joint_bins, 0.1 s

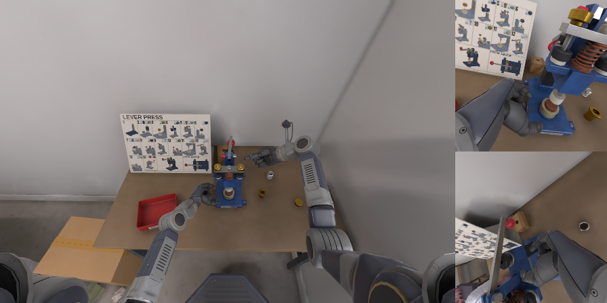R joints 17 33 -16 67 54 -81 58, 573 -84 183, -11 96 -25, 63 -13 -77, 29, tips 15 16 124, 15 77 126, 6 43 74, -10 40 66, -21 39 60. L joints -3 -10 -4 89 39 -27 16, 466 52 60, 23 -73 -65, -95 -31 0, 39, tips 15 -10 124, 15 -84 125, 6 -43 74, -10 -40 66, -22 -39 60. Torso joints 653. Base. Head 0 49. Camera 112 0 752, 66 0 -75, 0 -100 0

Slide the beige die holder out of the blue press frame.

133 119 126 143 123 127 118 77 128 128 128 128 128 128 128 128 128 128 128 128 128 128 128 128 128 127 128 125 129 131 104 128 128 128 128 128 128 128 128 128 128 128 128 128 128 128 128 128 128 128 128 128
